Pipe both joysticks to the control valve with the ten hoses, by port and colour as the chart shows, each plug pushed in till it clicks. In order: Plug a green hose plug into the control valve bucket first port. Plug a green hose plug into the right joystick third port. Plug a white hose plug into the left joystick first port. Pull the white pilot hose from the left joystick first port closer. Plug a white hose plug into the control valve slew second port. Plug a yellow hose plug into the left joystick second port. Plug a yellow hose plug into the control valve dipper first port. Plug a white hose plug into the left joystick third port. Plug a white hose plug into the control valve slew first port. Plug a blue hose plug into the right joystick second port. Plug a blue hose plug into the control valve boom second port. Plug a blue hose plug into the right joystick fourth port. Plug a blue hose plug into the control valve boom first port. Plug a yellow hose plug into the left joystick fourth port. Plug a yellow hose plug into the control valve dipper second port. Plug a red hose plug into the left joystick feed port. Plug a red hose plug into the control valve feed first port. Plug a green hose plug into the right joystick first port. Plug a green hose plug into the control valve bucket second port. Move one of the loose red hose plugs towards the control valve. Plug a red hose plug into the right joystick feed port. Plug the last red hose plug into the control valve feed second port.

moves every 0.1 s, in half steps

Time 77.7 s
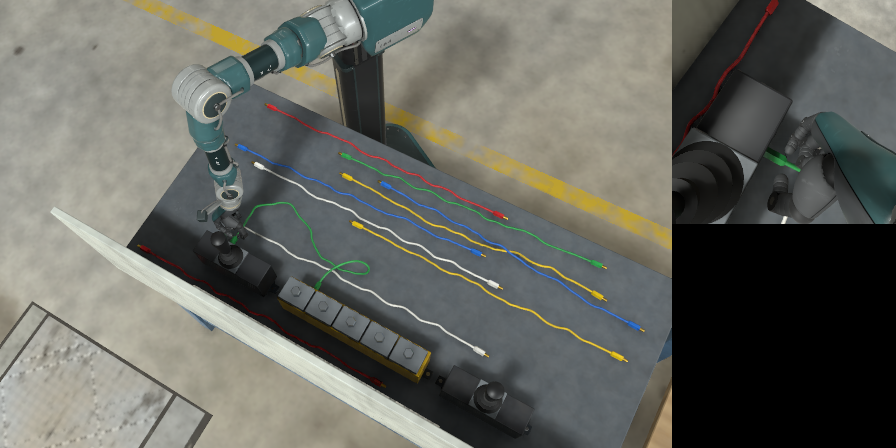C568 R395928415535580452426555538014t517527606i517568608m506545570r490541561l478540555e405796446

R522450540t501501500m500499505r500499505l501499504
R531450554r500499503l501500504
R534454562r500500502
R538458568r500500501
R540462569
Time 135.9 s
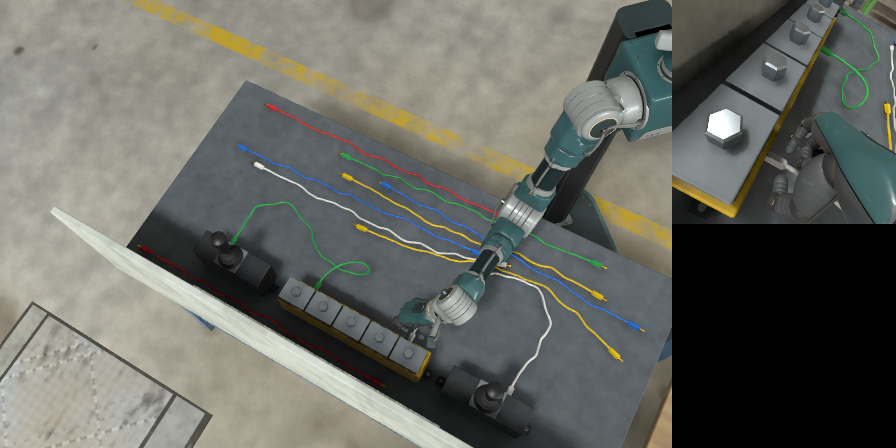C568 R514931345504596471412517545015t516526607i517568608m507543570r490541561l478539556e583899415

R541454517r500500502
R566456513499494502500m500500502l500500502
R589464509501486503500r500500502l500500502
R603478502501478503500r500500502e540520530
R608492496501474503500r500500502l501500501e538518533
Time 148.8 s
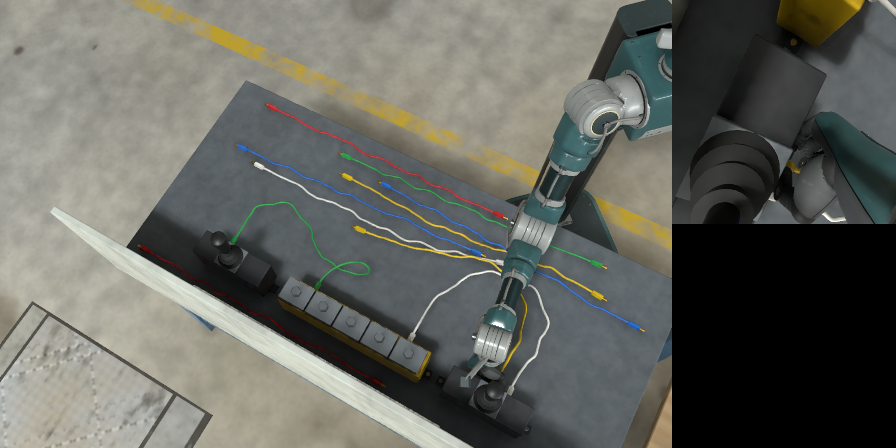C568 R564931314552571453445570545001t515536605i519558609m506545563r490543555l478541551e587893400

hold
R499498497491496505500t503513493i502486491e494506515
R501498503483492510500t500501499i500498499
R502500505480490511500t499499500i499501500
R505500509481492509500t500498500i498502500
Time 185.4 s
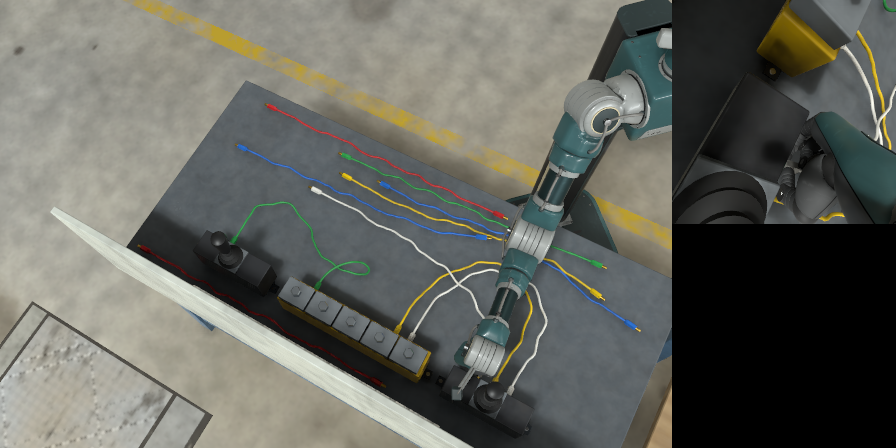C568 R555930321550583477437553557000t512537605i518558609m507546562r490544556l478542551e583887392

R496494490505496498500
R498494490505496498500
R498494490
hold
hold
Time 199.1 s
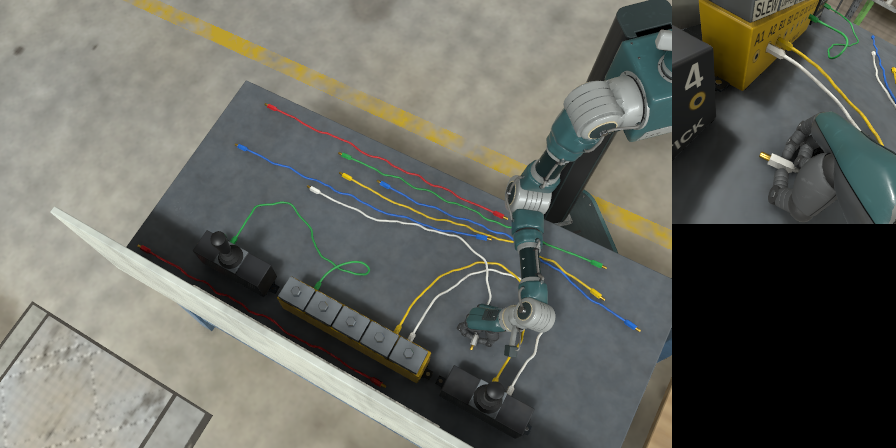C568 R554944345490596475410502544004t518532607i519559608m507543574r490540566l478539559e589904429

Rt500502498i500496498
Rt501512493i502489492m500500498r500500498l501500498
Rt503520487i505482486m500500497r500500497
Rt503522487i505480486m500500497l501501497
Rt503522487i505479486m500500497r500500497
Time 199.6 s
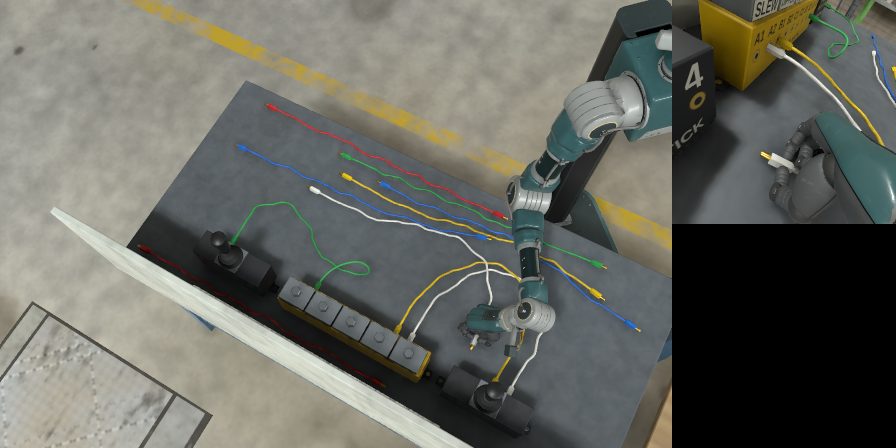C568 R554944345490596475410502544001t518534605i519557607m507543571r490540563l479540557e589904429

Rt502522486m500500497r500500497l501500498
Rm500500497r500500497l500500498
Rm500500497r500500497l500500498
hold
Rm500500497r500501497l500501498
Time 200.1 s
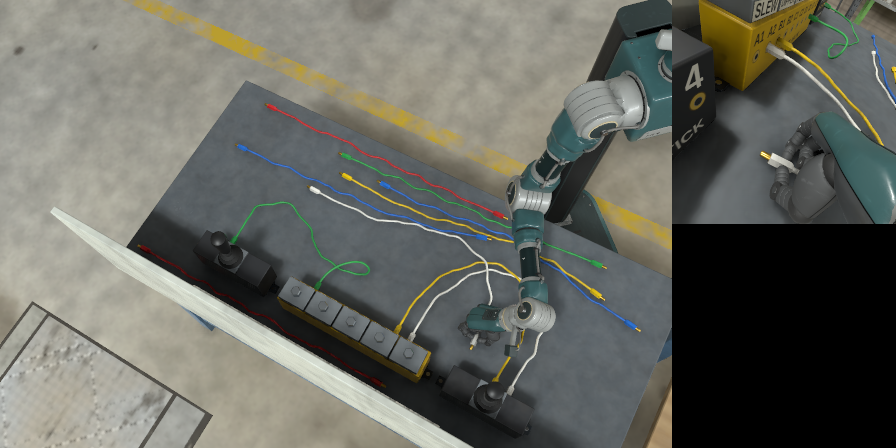C568 R554944345490596475410502544000t518535606i518557607m507543567r490540559l479540554e589904428

hold
R501494503
R501484503i505478484m500501498r499501498l500501498
R502468501496500494500
R504454500493502486500
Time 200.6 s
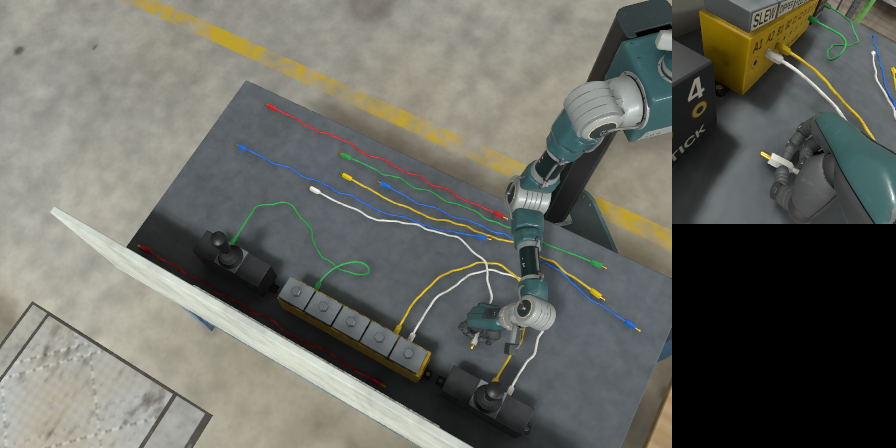C568 R554940345494596474410506544001t519535606i519557608m507544563r490542556l478542551e588904428

R506444500491504481500
R512440497488504477500
R518442493487504475500e503498482
R527446488487504475500e506498476
R532462476487504475500
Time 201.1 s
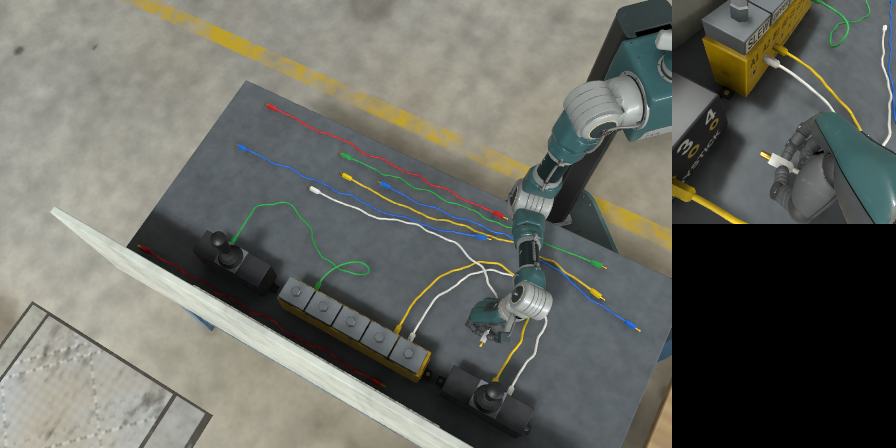C568 R559925342512592463416530546001t519535606i519557608m507544563r490542556l478542551e590903425

R534484466487504475500
R522512464486504477500
R505532467486504477500
R495536476487502479500e500498496
R493526486489502485500e488498502
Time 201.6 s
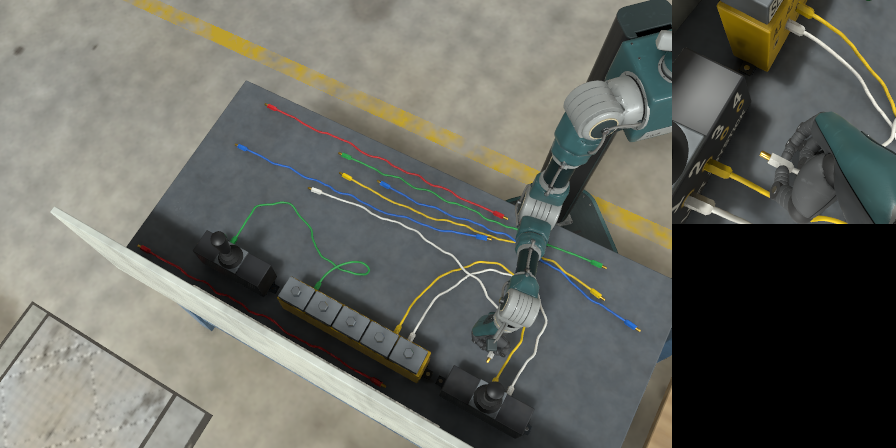C568 R563930332530583453426551543001t518535606i519557608m507544563r490542556l478542551e594903419

R495512496493502491500e490498504
hold
hold
hold
R491500490500494500500
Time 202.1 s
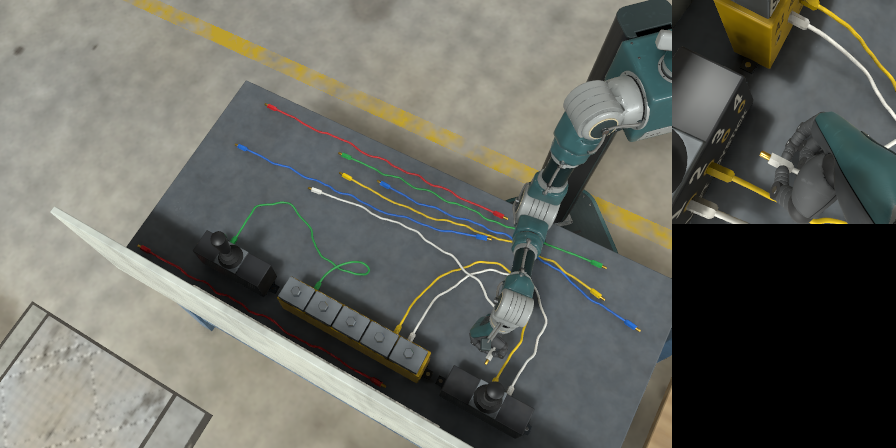C568 R562931332532581451428555542001t518535606i519557608m507544563r490542556l478542551e593903420

R483502480501490498500
R478502471
R480502470
R486500472
R487498479
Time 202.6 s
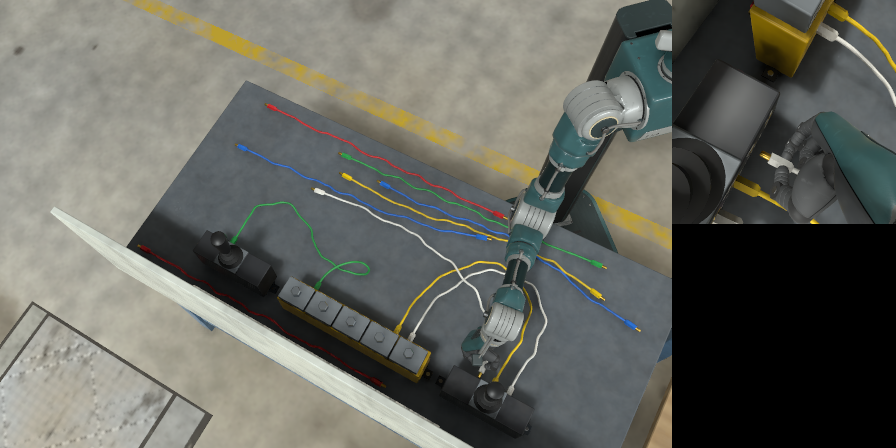C568 R558932324535581453427555540001t518535606i519557608m507544563r490542556l478542551e589900413

R491498485
R493498491
R495496491
R496498494
R498498495
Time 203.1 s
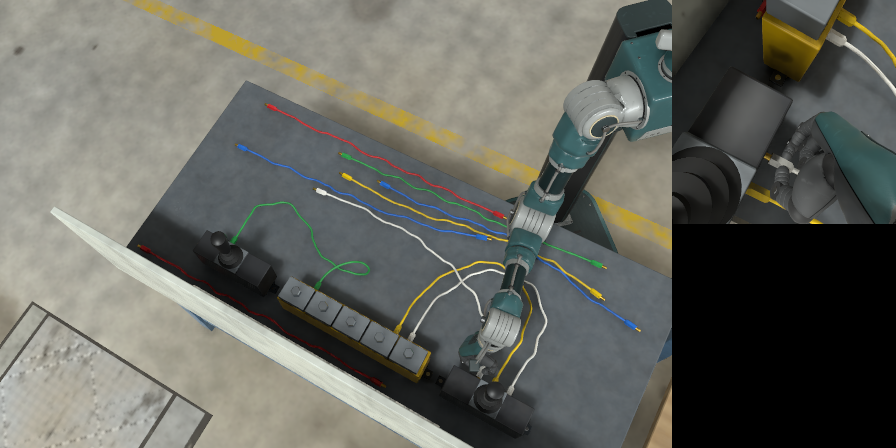C568 R556932321535581453427555540001t518535606i519557608m507544563r490542556l478542551e588898410

hold
hold
R496498494503504497500
R494496489508508497500
R493496486509510495500
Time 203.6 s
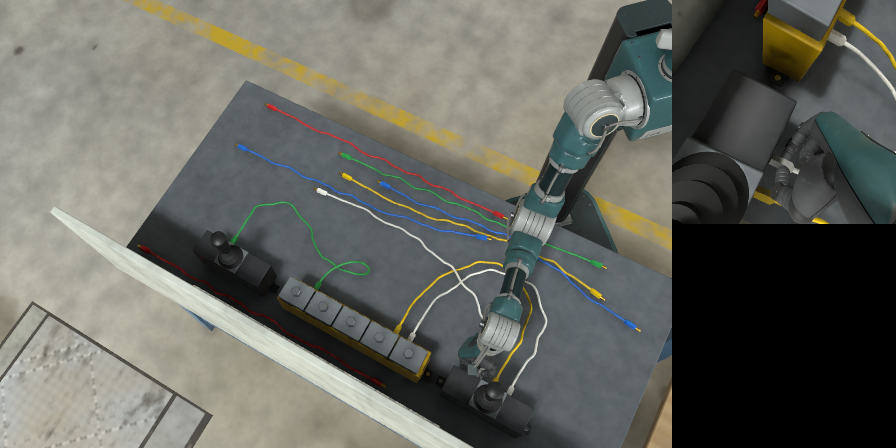C568 R555932320535582454428555543001t518535606i518557608m507544563r490542556l478542551e588897407

R492496488509510495500
R491494485509510495500
R492494484509508495500t505521487i506477482m500501500r500501500
R493496486506506496500
R494494489506502496500t506521486
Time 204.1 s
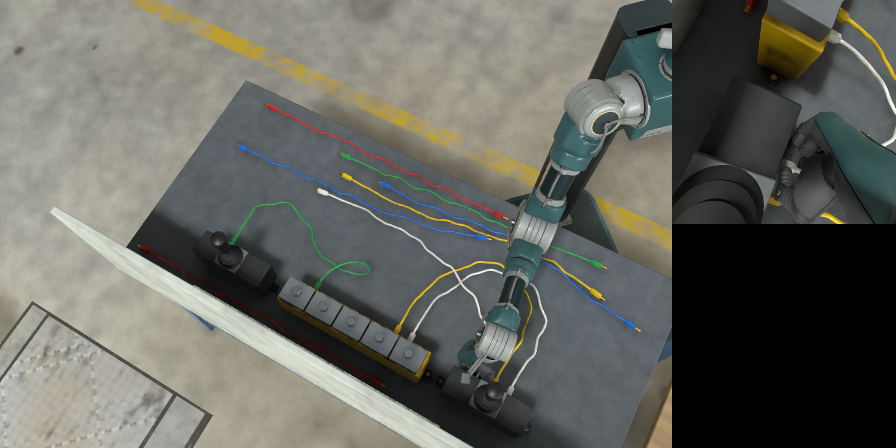C568 R555931319535583458434554552001t514536605i518558609m507545563r490542556l478542551e587894400

hold
R498496495
R498496495500500500500
hold
hold
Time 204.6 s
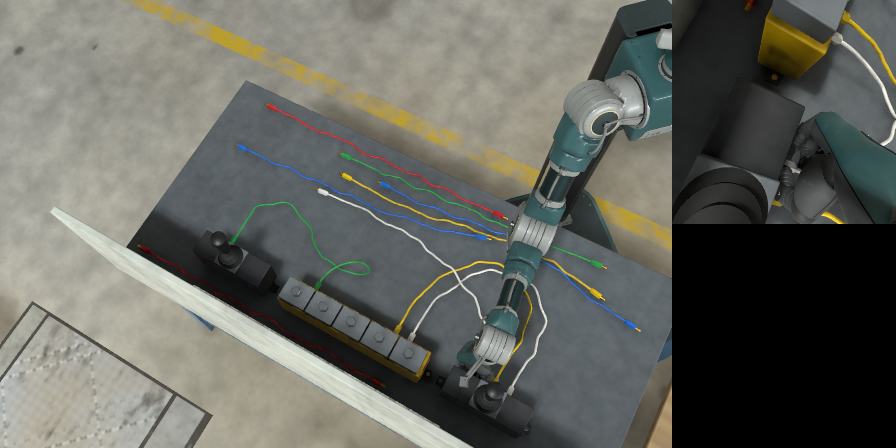C568 R554931318537584460435554554001t514536605i518558609m507545563r490543556l478542551e587893399

R500498500491494505500t505517491i504482488
R502500505485488509500t502506497i502493496
R503500508483486510500t500499500i500501500
R506500511483486510500
Rt499498500i499502500
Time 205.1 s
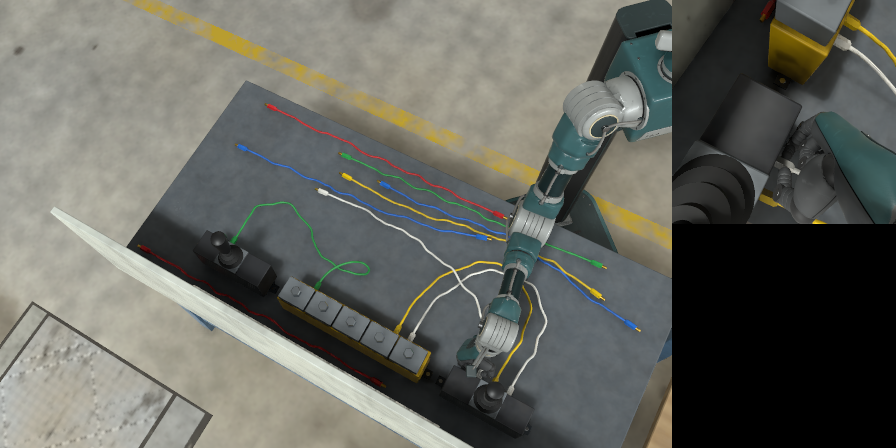C568 R554931319535581454427555541002t515535605i518559609m507545563r490543556l478542551e587897407

R507502509t499497500i499502500
R506502507t499494500i499507499m500499502r500499501l500499501
R507498509t501491502i499509499m500499505r500497503
R506486511t502494501i499506499m500498507r500498506l501498505
R507476514t503499501i500501500m499499507r500499504l501499504
